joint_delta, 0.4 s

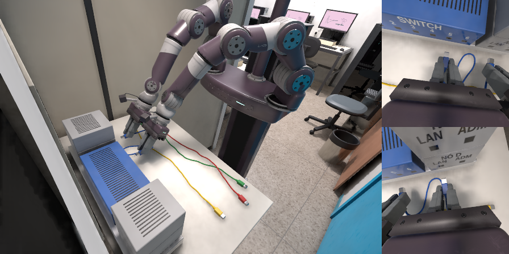R joints -2 10 87 51 51 -2 132, 541 -175 864, 56 0 -83, 0 -100 0, 13. L joints -36 36 52 59 97 -20 113, 539 -60 861, 58 0 -82, 0 -100 0, 13. Torso joints 733. Base. Camera 773 397 1377, -57 -54 -61, -74 66 11

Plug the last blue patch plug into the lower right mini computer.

R502526475496500505495487 L507519474501514502478487 B500500500
